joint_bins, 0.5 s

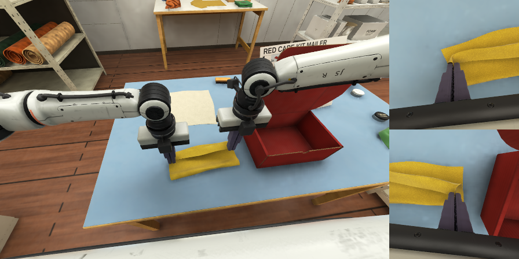R joints 109 40 -116 118 -84 71 -109, 390 -159 69, 1 0 -100, 4 -100 0, 2. L joints 83 24 -93 110 82 -86 89, 378 50 35, 0 0 -100, 4 -100 0, 2. Torso joints 325. Base. Head -6 52. Camera 145 -7 487, 62 -6 -78, -10 -100 0

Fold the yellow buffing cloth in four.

133 132 132 142 131 133 137 0 139 129 140 141 143 115 138 0 128 128 128 128 128 128
